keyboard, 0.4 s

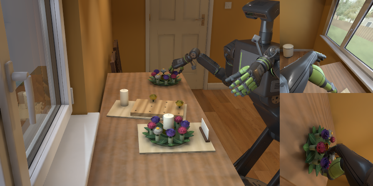R 257 674 2157, -5 80 59, -100 0 -9, 33, tips 14 23 124, 24 70 125, 6 71 125, -10 43 56, -22 42 50. L 345 396 1119, -84 53 7, 12 6 99, 96, tips 15 12 123, 21 -106 124, 4 -106 125, -13 -107 122, -28 -104 102. Base. Camera 1585, 0 36 93, 100 1 0

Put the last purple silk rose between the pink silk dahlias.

R> z18 thumb -1 -17 1 index 1 16 1 middle 0 14 1 ring 0 0 2 little 0 -1 1
